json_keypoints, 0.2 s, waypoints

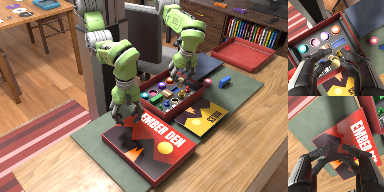R 474 -326 928, 0 0 -100, 51 86 0, 29, tips 18 -23 147, 18 23 147, -18 22 147, -18 -22 146. L 449 -4 939, -27 17 -95, 53 85 0, 20, tips 18 18 147, 18 -18 147, -18 -19 147, -18 19 147. Base. Camera 969 -731 1546, -55 54 -63, 70 71 0
{"right": {"points": [474.0, -326.5, 1047.7, 462.0, -347.4, 927.6, 486.8, -305.0, 927.8], "thumb": [18.4, -22.5, 146.8], "index": [18.4, 22.5, 146.8], "middle": [-18.4, 21.8, 146.8], "ring": [-18.4, -22.1, 146.3]}, "left": {"points": [481.4, -24.2, 1052.5, 460.0, 13.3, 938.7, 438.6, -21.0, 938.6], "thumb": [18.4, 18.3, 146.6], "index": [18.4, -18.1, 146.6], "middle": [-18.4, -19.2, 147.1], "ring": [-18.4, 18.9, 147.1]}, "base": [0.0, 0.0, 0.000]}

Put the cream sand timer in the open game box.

{"right": {"points": [474.0, -326.5, 1047.3, 461.7, -347.3, 927.1, 486.7, -304.6, 927.4], "thumb": [18.4, -22.7, 146.9], "index": [18.4, 23.1, 146.4], "middle": [-18.4, 21.5, 146.7], "ring": [-18.4, -22.2, 146.3]}, "left": {"points": [478.1, -44.5, 1017.8, 457.2, -8.4, 903.5, 436.3, -43.0, 903.5], "thumb": [18.4, 18.0, 147.0], "index": [18.4, -18.4, 146.7], "middle": [-18.4, -16.6, 146.3], "ring": [-18.4, 16.3, 146.3]}, "base": [0.1, 0.0, 0.000]}
